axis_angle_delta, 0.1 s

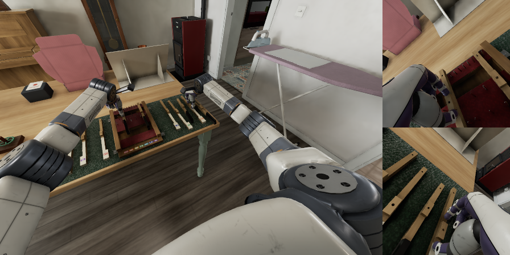R 728 -376 792, 2 0 -100, 100 -2 2, 28, tips 15 17 125, 15 77 126, 6 43 74, -10 40 66, -22 39 59. L 791 12 840, 2 0 -100, -100 1 -2, 16, tips 15 -25 124, 15 -67 125, 7 -45 62, -10 -43 56, -21 -42 55. Base. Camera 120 -39 1300, 60 -34 -72, -49 -87 0

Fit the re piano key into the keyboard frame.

right position: 0.0 -0.1 -0.2; gripper: 2.8; thumb: 0.0 0.0 0.0; index: 0.0 -0.1 0.0; middle: 0.0 0.0 0.0; ring: 0.0 0.0 0.0; little: 0.0 0.0 0.0
left position: 0.0 0.0 -1.2; rotation: -0.64 -0.75 -0.19 0.2; gripper: 0.1; thumb: 0.1 -0.9 -0.2; index: 0.1 0.8 -0.3; middle: 0.0 0.0 0.0; ring: 0.0 0.0 -0.1; little: 0.1 0.0 0.0
base: 0.0 0.0 0.0
